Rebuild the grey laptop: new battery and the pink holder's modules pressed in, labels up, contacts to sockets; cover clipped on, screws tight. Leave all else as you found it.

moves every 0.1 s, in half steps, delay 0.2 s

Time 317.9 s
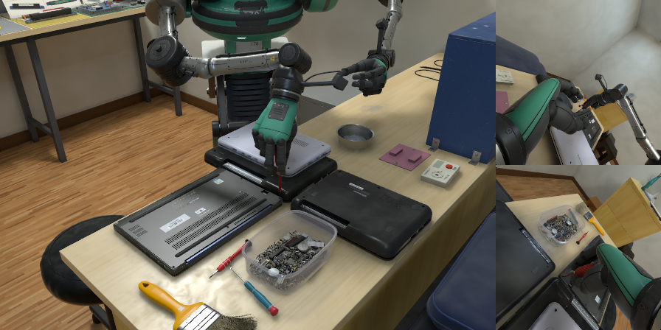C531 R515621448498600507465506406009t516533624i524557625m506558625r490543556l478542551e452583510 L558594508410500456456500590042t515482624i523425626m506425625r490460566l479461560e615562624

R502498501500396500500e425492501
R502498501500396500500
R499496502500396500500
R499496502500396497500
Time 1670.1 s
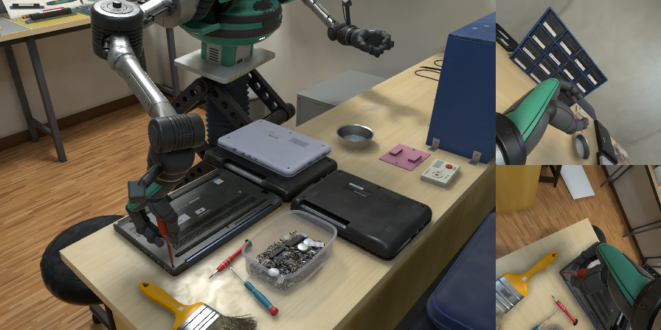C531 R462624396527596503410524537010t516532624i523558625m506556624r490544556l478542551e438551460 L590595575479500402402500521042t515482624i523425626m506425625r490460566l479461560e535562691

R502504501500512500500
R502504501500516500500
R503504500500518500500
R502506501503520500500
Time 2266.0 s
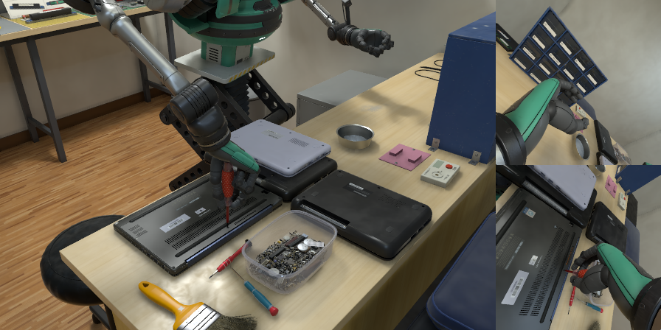C531 R487625422483595475582528549009t516533624i524558625m506556624r490544556l478542550e426530469 L590595575479500402402500521042t515482624i523425626m506425625r490460566l479461560e535562691

R500504500501522498500
R500504500501508498500
hold
hold
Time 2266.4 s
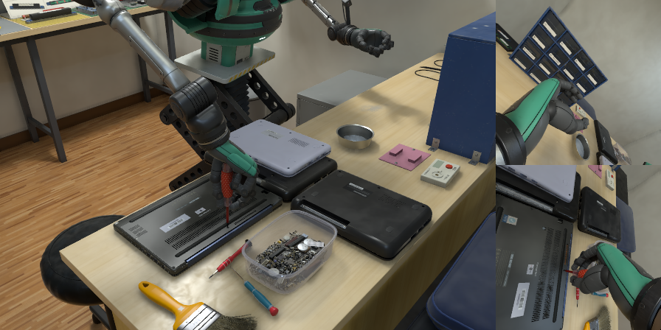C531 R487625422477595479591528529009t515533624i524558625m506556624r490544556l478542550e426527470 L590594575479500402402500521042t515482624i523425626m506425625r490460566l479461560e535562691

R500492500
R499482502500492500500
R499484502499456502500
R497492503499416502500
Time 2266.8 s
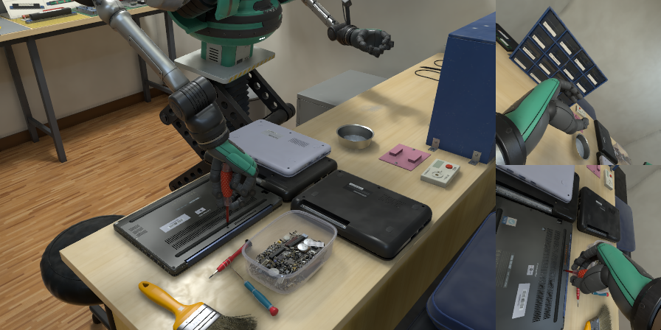C531 R487624422477595480592528529009t516533624i524558625m506556624r490544556l478542550e426527470 L590595575479500402402500521042t515482624i523425626m506425625r490460566l479461560e535562691

R497498500500394500500
R496500499500388500500
R494500501500388500500
R494498501497390500500
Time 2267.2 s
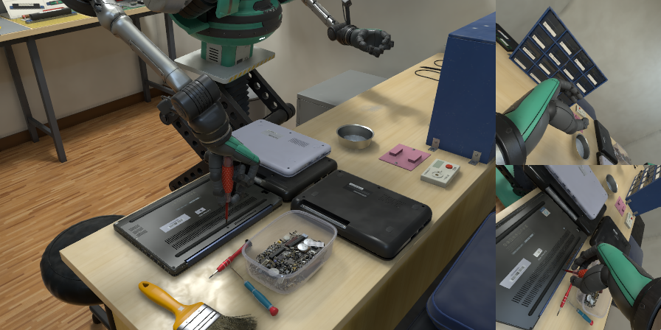C531 R487623422493595470559528576009t516533624i524558625m506556624r490544556l478542550e426531468 L590594575479500402402500521042t515482624i523425626m506425625r490460566l479461560e535562691

R494500498497390500500
R494500498499390502500
R494500498499390502500
R493500497499390502500
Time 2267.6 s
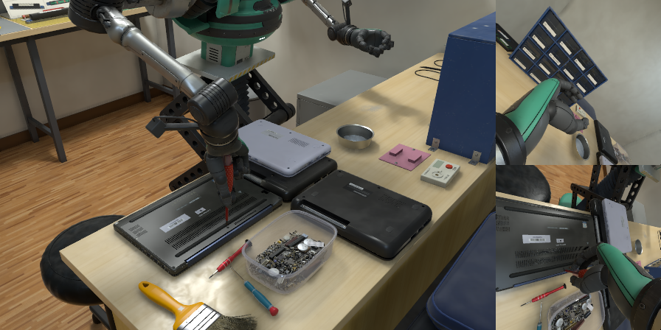C531 R487623422518595474486529595009t516533624i524558625m506556624r490544556l478542550e429539465 L590594575479500402402500521042t515482624i523425626m506425625r490460566l479461560e535562691

R495500496499388502500
R497500495499388502500
R497500495497390500500
R497500495497390500500m500497499
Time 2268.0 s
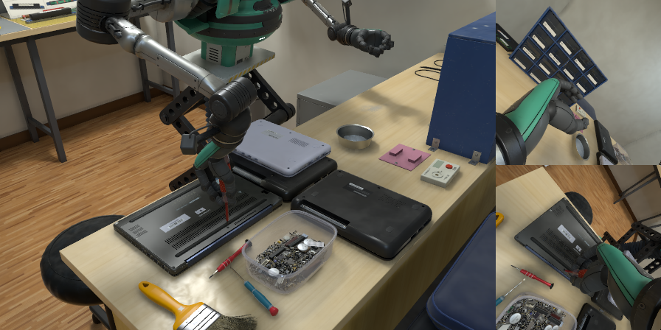C531 R486623422531595495421529555009t516533624i524558625m506556624r490544556l478542550e432544463 L590594575479500402402500521042t515482624i523425626m506425625r490460566l479461560e535562691

R498500496497390500500
R500500497498390499500e488480508
R501500496500390500500
R503498497498390499500
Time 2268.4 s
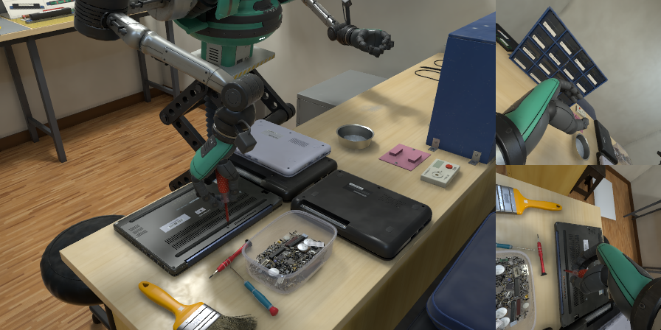C531 R486623422526595519406529481009t516533624i524558625m506556625r490544556l478542550e431542463 L590594575479500402402500521042t515482624i523425626m506425625r490460566l479461560e535562691

R501498498498390499500
R503498500498390499500
R504500501500390500500
R504502501500390500500e485468519
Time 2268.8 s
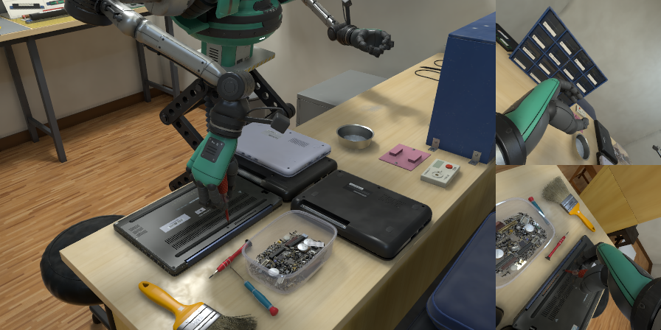C531 R485623422505595532449530419009t516533624i524558625m506556625r490544556l478542550e428535466 L590594575479500402402500521042t515482624i523425626m506425625r490460566l479461560e535562691

R504500501498390499500
R504500501498396499500
R503500503498434499500
hold
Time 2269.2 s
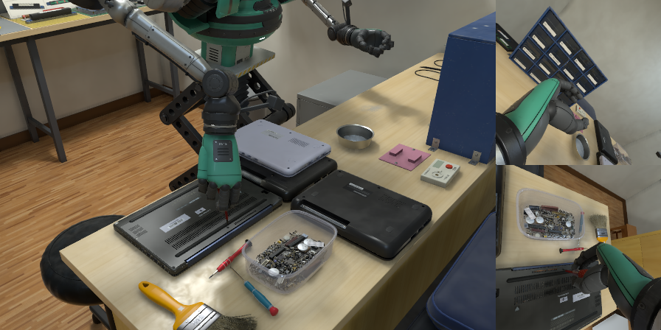C531 R485623422479594526523530407009t516533624i524558625m506556625r490544556l478542550e425528469 L590594575479500402402500521042t515482624i523425626m506425625r490460566l479461560e535562691

hold
hold
R500504497
R501508496
R501510498
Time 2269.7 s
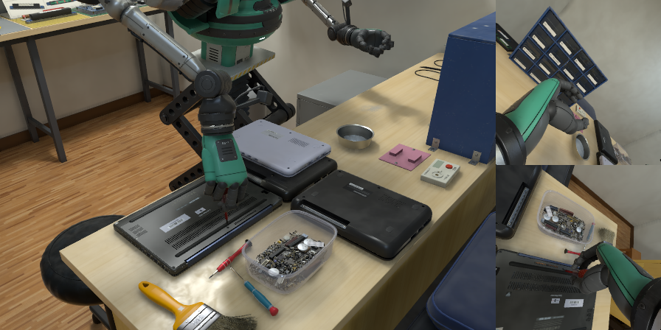C531 R485623422475595521540530414009t516533624i524558625m506556625r490544556l478542550e425526471 L590595575478500402402500522042t515482624i523425626m506425625r490460566l479461560e535562691

R501506498
R500502500
R500500500
hold
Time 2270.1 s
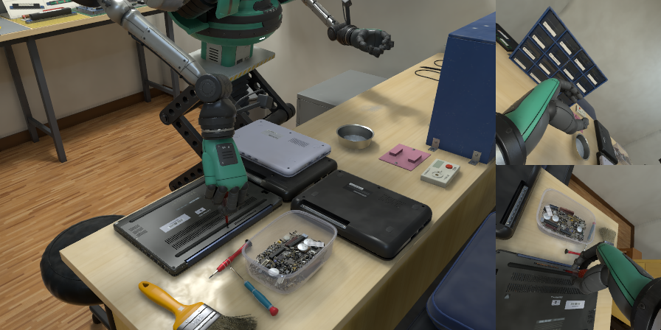C531 R486625421475594521540530413009t516533624i524558625m506556625r490544556l478542550e425527470 L590595575479500402402500521042t515482624i523425626m506425625r490460566l479461560e535562691

hold
R499500502500516500500
R497502500502532501500
R497504500502538501500
R497504500500540500500
R497504500500540500500
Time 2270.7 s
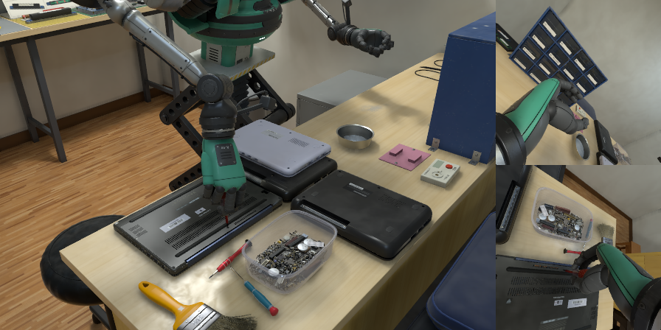C531 R485625421478594524530530410009t516533624i524558625m506556625r490544556l478542550e425528470 L590594575479500402402500521042t515482624i523425626m506425625r490460566l479461560e535562691

R497506500502540501500
R497506500502540501500
R496506502502538501500
R497506500500524500500
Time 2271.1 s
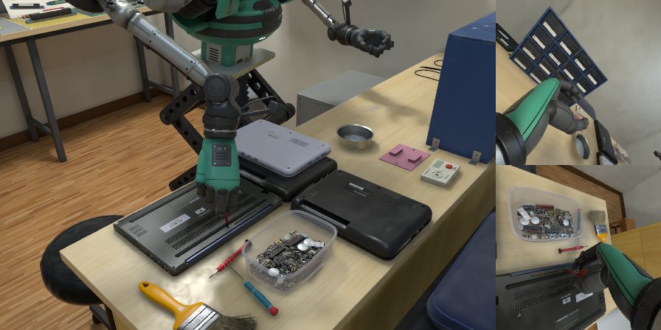C531 R485625421486595529503530405009t515533624i524558625m506556625r490544556l478542550e426530468 L590594575479500402402500521042t515482624i523425626m506425625r490460566l479461560e535562691

hold
R499504502
hold
hold
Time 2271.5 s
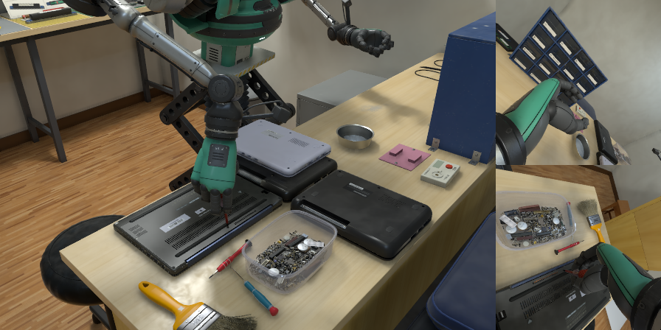C531 R485625421491595531486530406009t515533624i524558625m506556625r490544556l478542550e427531468 L590595575479500402402500521042t515482624i523425626m506425625r490460566l479461560e535562691

hold
R500506500500502500500
R499506502502516501500
R496506502502530501500
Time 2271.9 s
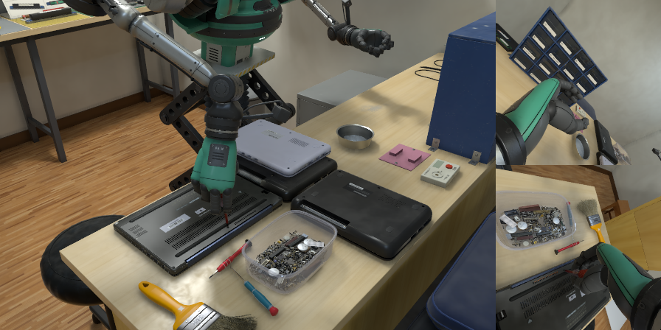C531 R485625422491595531486530406009t515533624i524558625m506556625r490544556l478542550e427531468 L590595575479500402402500521042t515482624i523425626m506425625r490460566l479461560e535562691

R496506502500538500500
R496506502500540500500
R497506503502540501500
R497506503502540501500
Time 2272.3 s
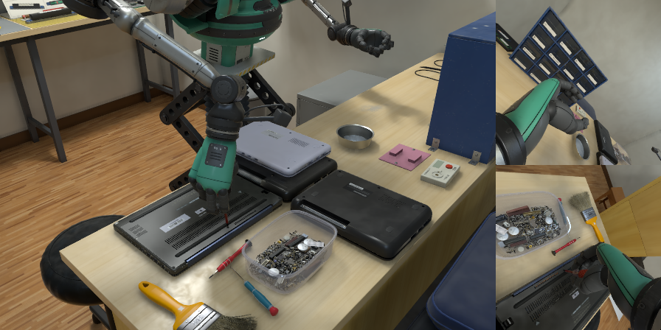C531 R485625422497595532469530410009t515533624i524558625m506556625r490544556l478542550e427533467 L590595575479500402402500521042t515482624i523425626m506425625r490460566l479461560e535562691

R496506502502540501500
R497508503502538501500
R499506502500524500500
R499506502500510500500
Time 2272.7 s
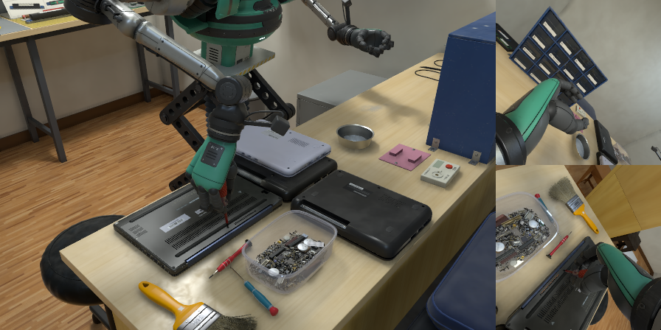C531 R485625422507595532445530422009t515533624i524557625m506556625r490544556l478542550e428535466 L590595575479500402402500521042t515482624i523425626m506425625r490460566l479461560e535562691

hold
R501500498500500500500t503516495
hold
hold
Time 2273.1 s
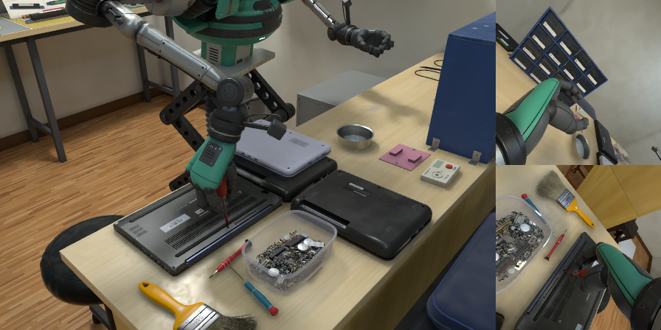C531 R485625422510595531436530429009t514533624i524557625m506556625r490544556l478542550e429536465 L590595575479500402402500521042t515482624i523425626m506425625r490460566l479461560e535562691

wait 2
R498498499
R499496502
R499490502
R499488504
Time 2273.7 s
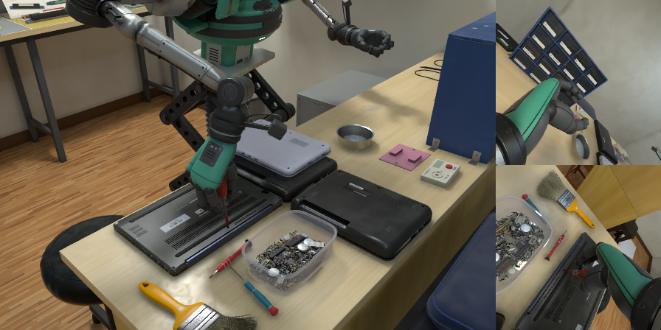C531 R485625422510595531437530429009t515533624i524558625m506556625r490544556l478542550e429536465 L590594575479500402402500521042t515482624i523425626m506425625r490460566l479461560e535562691

hold
hold
hold
R500500500500484500500
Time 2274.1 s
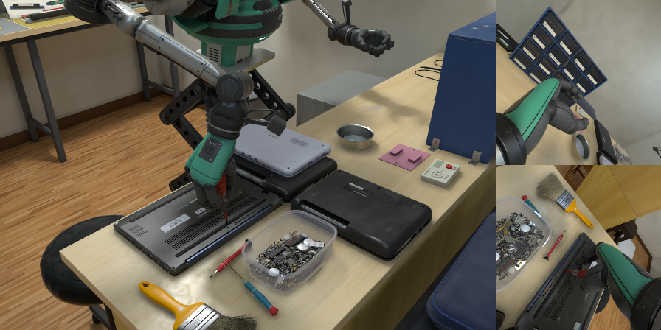C531 R485624423510595531437530429009t516533624i524558625m506556625r490544556l478542550e428535466 L590594575479500402402500521042t515482624i523425626m506425625r490460566l479461560e535562691

R501502498500470500500
R501502498500464500500
R501502498500462500500
R501502498500462500500
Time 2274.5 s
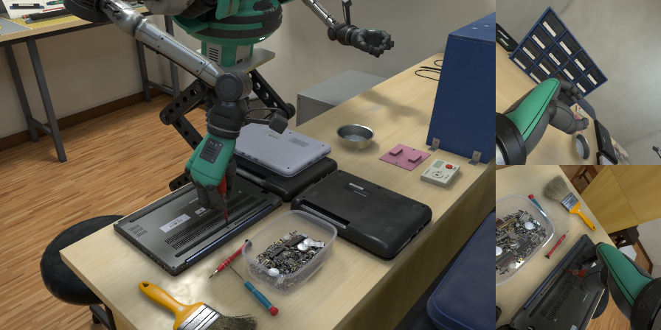C531 R485624423507595532445530422009t516533624i524558625m506556625r490544556l478542550e428534466 L590594575479500402402500521042t515482624i523425626m506425625r490460566l479461560e535562691

R503500500498466499500
R500500500498478499500
R500500500
hold
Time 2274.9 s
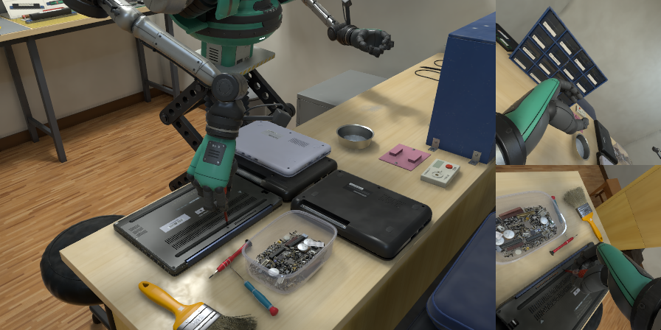C531 R485624422498594533467530411009t516533624i524558625m506556625r490544556l478542550e427532467 L590594575479500402402500521042t515482624i523425626m506425625r490460566l479461560e535562691

hold
Rt502518493i497488495m500495498
R500500497t502520493
R500502497i497487495m500494498
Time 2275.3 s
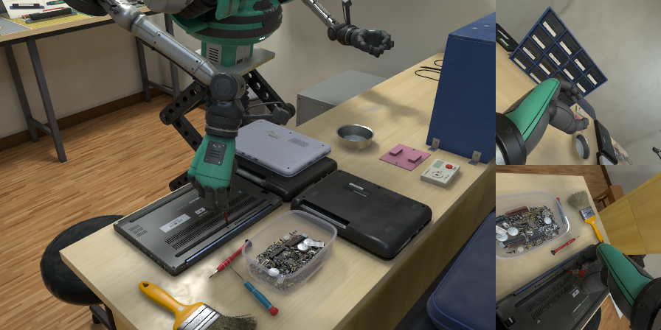C531 R485625422497595532471530409009t516533624i524558625m506556625r490544556l478542550e427531467 L590595575479500402402500521042t515482624i523425626m506425625r490460566l479461560e535562691

R500504500
R500504500
hold
hold
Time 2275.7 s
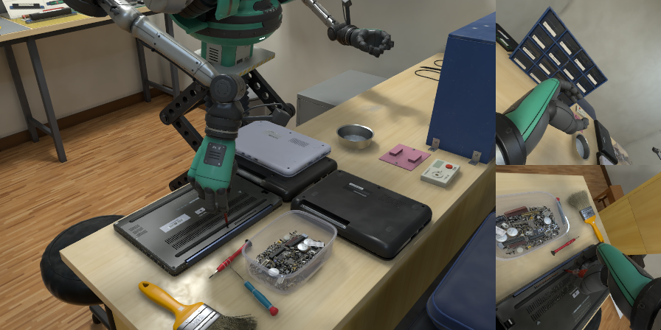C531 R485625422497595532471530409008t516534624i524558625m506556625r490544556l478542550e427531467 L590594575479500402402500521042t515482624i523425626m506425625r490460566l479461560e535562691

hold
R502500501
hold
hold
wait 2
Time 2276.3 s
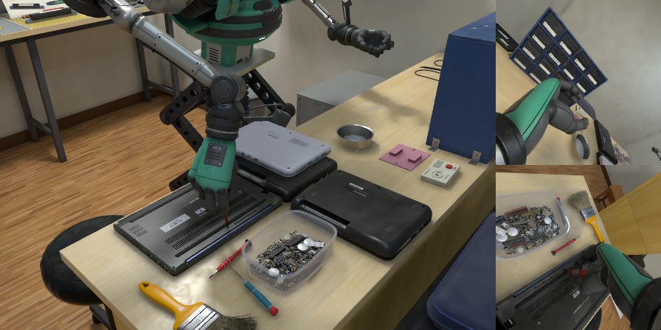C531 R485625422497595532471530409008t516534624i524558625m506556625r490544556l478542550e427532467 L590594575479500402402500521042t515482624i523425626m506425625r490460566l479461560e535562691

hold
R499498502
hold
hold
R500500500
R500502500
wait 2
R500508500500512500500
R499512502500522500500
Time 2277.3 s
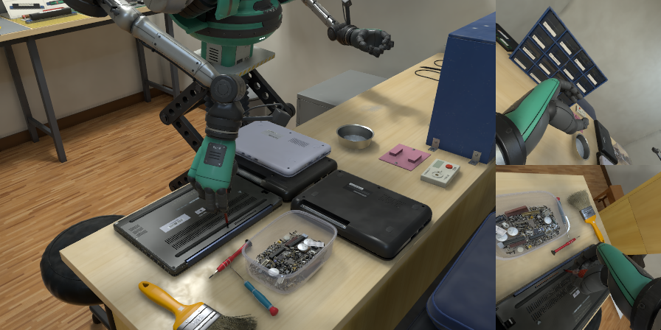C531 R485625422497595532471530409008t516534624i524558625m506556625r490544556l478542550e427531467 L590594575479500402402500521042t515482624i523425626m506425625r490460566l479461560e535562691

R499512502502516501500
R500512500502506501500
hold
hold
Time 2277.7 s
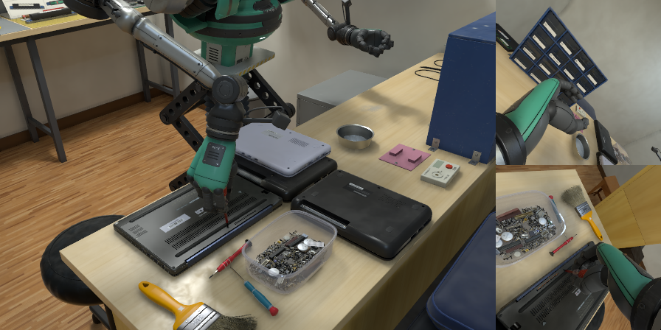C531 R485626422500595532462530413008t515533624i524557625m506556625r490544556l478542550e428533467 L590595575479500402402500521042t515482624i523425626m506425625r490460566l479461560e535562691

R500512503500510500500
R499512502500520500500
R499512502502524501500
R499512502502522501500
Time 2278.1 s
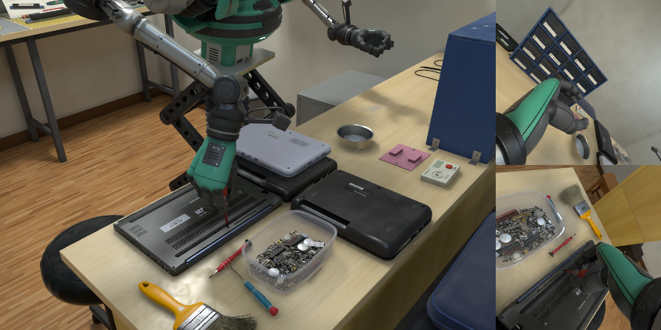C531 R485626422501595532459530414008t515533624i523557625m506556625r490544556l478542550e428533466 L590595575479500402402500521042t515482624i523425626m506425625r490460566l479461560e535562691

R499512502500514500500
hold
hold
hold
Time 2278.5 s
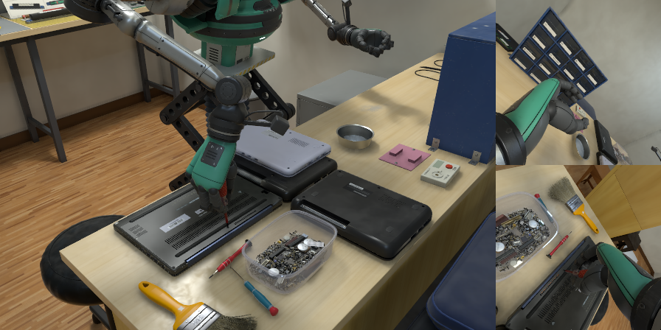C531 R485626422506595531447530420008t515533624i523557625m506556625r490544556l478542550e428534466 L590595575478500402402500522042t515482624i523425626m506425625r490460566l479461560e535562691

R502512501502512501500
R499512502502520501500
R499512502503524500500
R499512502501524498500
R500512503500516500500
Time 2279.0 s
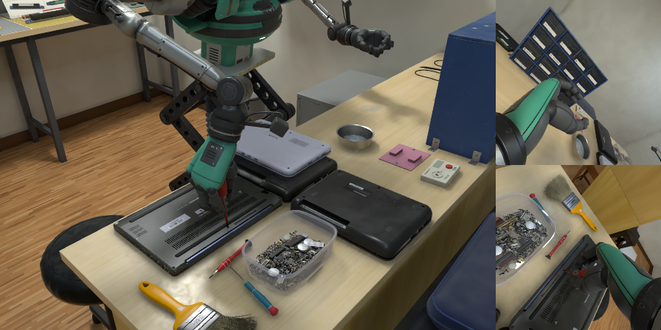C531 R485626422508595531442530424008t515533624i523557625m506556625r490544556l478542550e429535465 L590595575479500402402500521042t515482624i523425626m506425625r490460566l479461560e535562691

hold
hold
R500512500
R500512500502502501500
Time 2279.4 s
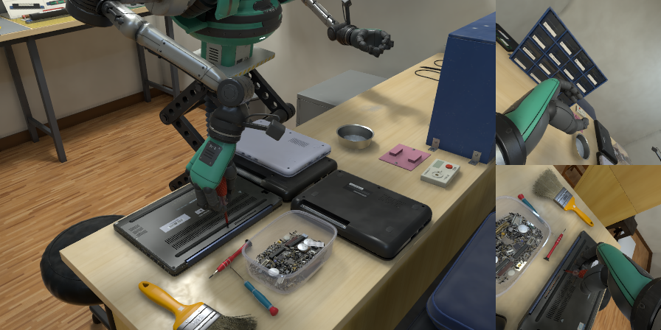C531 R485626423512595530434530431008t514533624i523557625m506556625r490544556l478542550e429536465 L590594575479500402402500521042t515482624i523425626m506425625r490460566l479461560e535562691

R500512500502510501500
R499512502502518501500
R500512503500524500500
R500512503500524500500
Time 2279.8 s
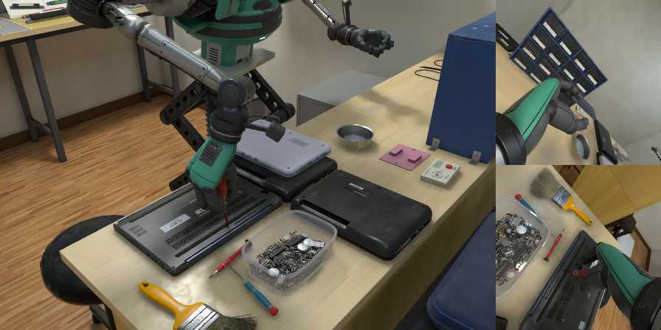C531 R485626423513595530431530434008t514533624i523556625m506556625r490544556l478542550e429537465 L590594575479500402402500521042t515482624i523425626m506425625r490460566l479461560e535562691

hold
R500512500502506501500
Rt505520493i498490496
hold
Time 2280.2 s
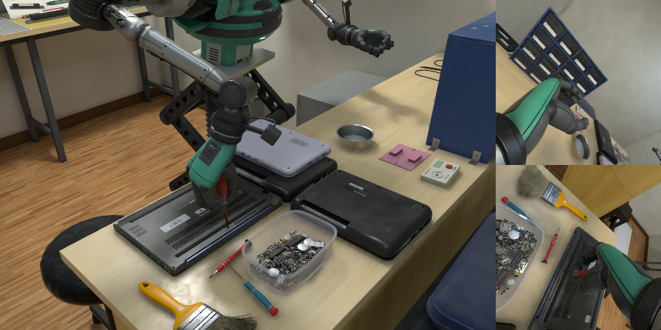C531 R485626423516595528423530443008t514533624i523556625m506556625r490544556l478542550e430538465 L590594575479500402402500521042t515482624i523425626m506425625r490460566l479461560e535562691

R500512500500498500500
R500510500500486500500
R501508498500474500500
R501508498500466500500
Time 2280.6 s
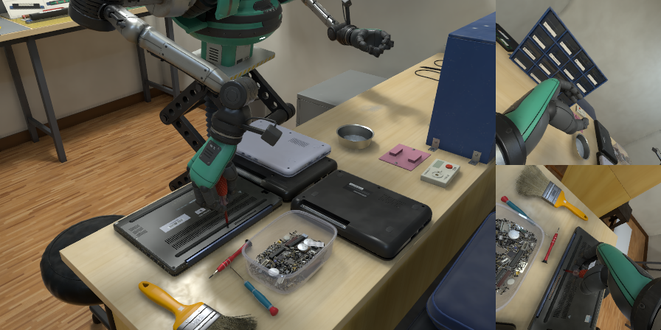C531 R485626423516595528424530442008t514534624i523556625m506556625r490544556l478542550e430538464 L590594575479500402402500521042t515482624i523425626m506425625r490460566l479461560e535562691

R503506500500464500500
R503506500500464500500
R503504500500466500500
R503502500500464500500
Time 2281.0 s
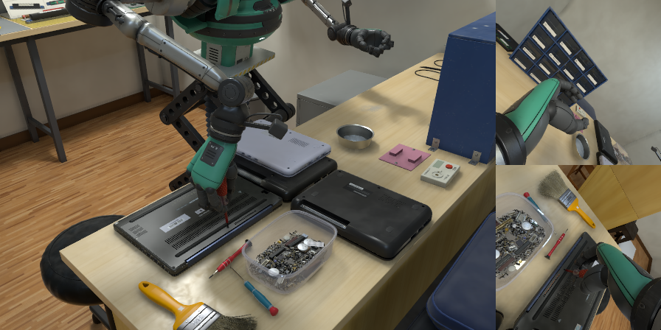C531 R485626423508595531440530426008t515534624i524557625m506556625r490544556l478542550e429536465 L590594575478500402402500522042t515482624i523425626m506425625r490460566l479461560e535562691

R502502501498466499500t505519493i498489495m500493496
R502502501498478499500
hold
hold
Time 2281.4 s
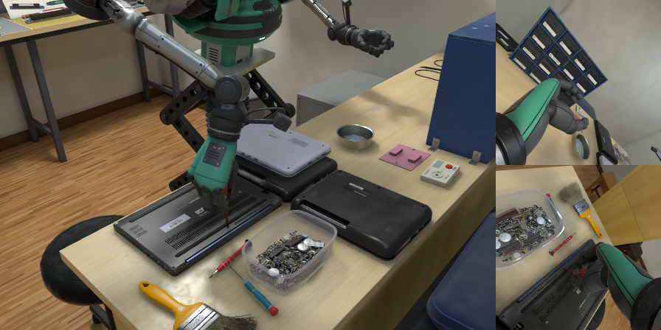C531 R485626423501595532460530413007t516534623i524557625m506556625r490544556l478542550e428533466 L590594575478500402402500522042t515482624i523425626m506425625r490460566l479461560e535562691

hold
R500496500t503517494m500494497
R500492500
R500488497t502516495i497489496m499494498
R500486497t502515495
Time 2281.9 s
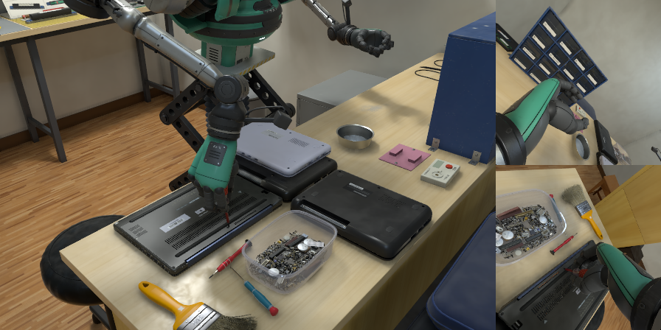C531 R485625423500595532461530413007t516535623i524557625m507556625r490544556l478542550e428532467 L590594575479500402402500521042t515482624i523425626m506425625r490460566l479461560e535562691

R500490500
Ri498489496m500495497
hold
hold
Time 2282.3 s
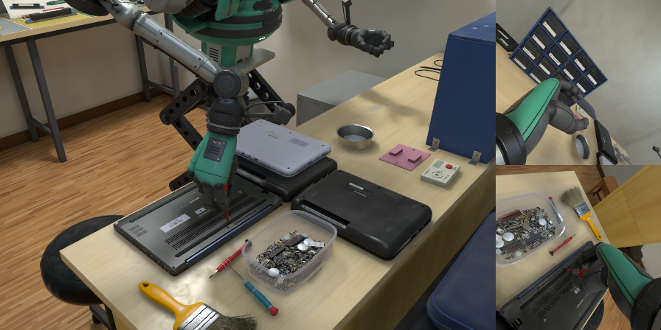C531 R485623423500595532461530413007t516535623i524558625m506556625r490544556l478542550e428531467 L590594575479500402402500521042t515482624i523425626m506425625r490460566l479461560e535562691

R500490500e496504502
R500480500500504500500
R497480497502518501500t502514496
R491486495503536500500
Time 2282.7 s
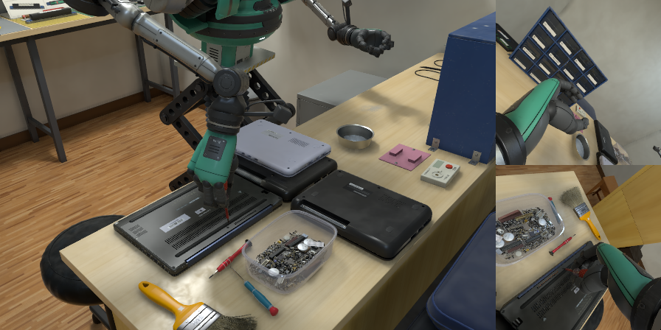C531 R485622423500595532461530413007t516535623i524558625m506556625r490544556l478542550e427531467 L590594575479500402402500521042t515482624i523425626m506425625r490460566l479461560e535562691

R486490492501550498500
R482490488501558498500
R476488486502564501500
R470488483502570501500
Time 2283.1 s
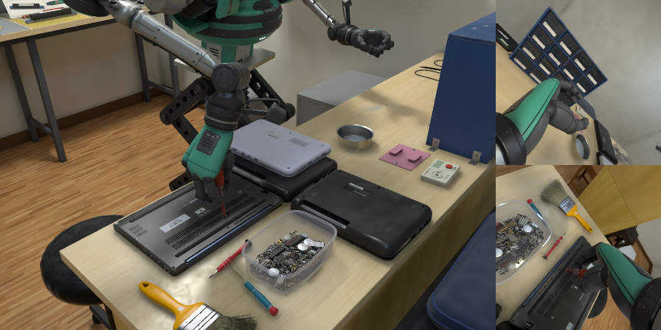C531 R483619422510594531438531428007t516535624i524558625m506556625r490544556l478542550e427532467 L590595575479500402402500521042t515482624i523425626m506425625r490460566l479461560e535562691

R465490480503574500500
R462490477503578500500
R458488476501582498500
R456488475501586498500
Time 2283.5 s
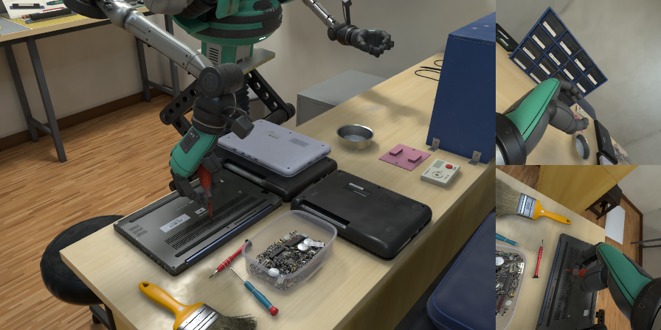C531 R477617418525594523410531469007t516535624i524558625m506556625r490544556l478542550e428533467 L590594575479500402402500521042t515482624i523425626m506425625r490460566l479461560e535562691

R453492475501590498500
R453496475502590501500
R452498474502592501500
R455500474501592498500
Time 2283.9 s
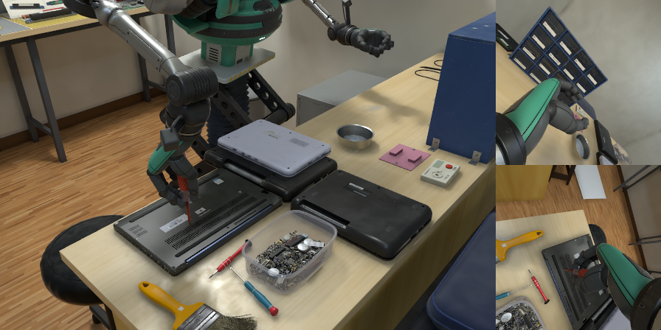C531 R468615412535594503410532529007t516535624i524558625m506556625r490544556l478542550e427533467 L590594575479500402402500521042t515482624i523425626m506425625r490460566l479461560e535562691

R455500474498592499500
R455500476500590500500e495506503
R456500478500590500500
R460500476500588500500
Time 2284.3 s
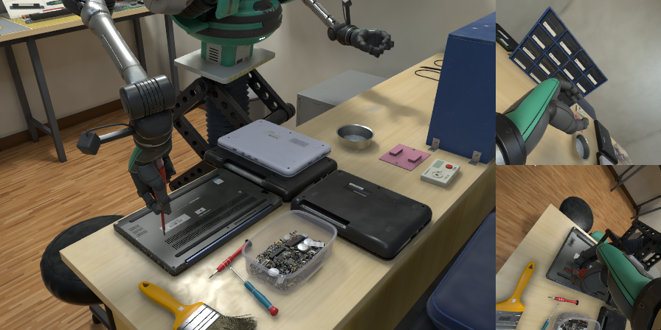C531 R458615405529594480448533579007t516535624i524558625m506556625r490544556l478542550e427533467 L590594575478500402402500522042t515482624i523425626m506425625r490460566l479461560e535562691

R463498475500584500500
R466498478498580499500
R469498481497576500500
R473498483499574502500
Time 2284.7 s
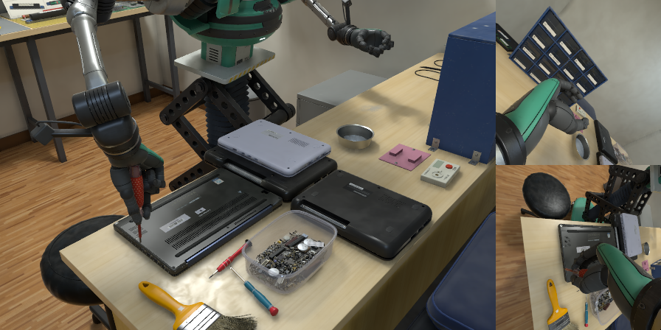C531 R449615400512594467505533594007t516535624i524558625m506556625r490544556l478542550e427534467 L590594575478500402402500522042t515482624i523425626m506425625r490460566l479461560e535562691

R479500485500568500500
R483500489500560500500
R489500491499554502500
R493500497497546497500
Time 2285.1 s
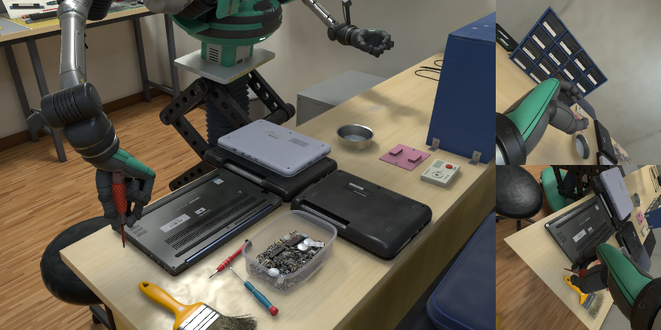C531 R443615396493593464551534579007t516535624i524558625m506556625r490544556l478542550e426533468 L590594575479500402402500521042t515482624i523425626m506425625r490460566l479461560e535562691

R489502504490526487500
R482506513482510475500
R475512516477502471500
R475516516475500470500t501514495e455498543
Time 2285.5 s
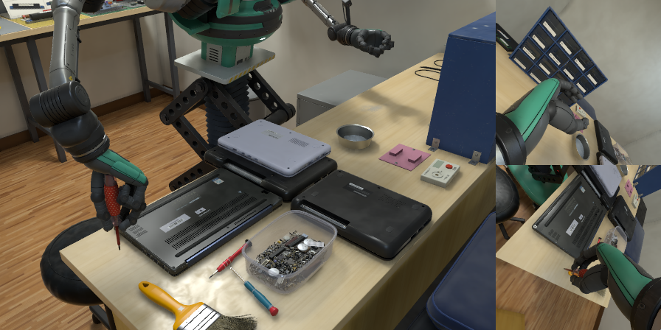C531 R441616396488592463572534561007t516535624i524558625m506556625r490544556l478542550e424530470 L590595575479500402402500521042t515482624i523425626m506425625r490460566l479461560e535562691

R477516515475500470500
R477518515477500468500
R479520514478500470500
R480522512479500472500
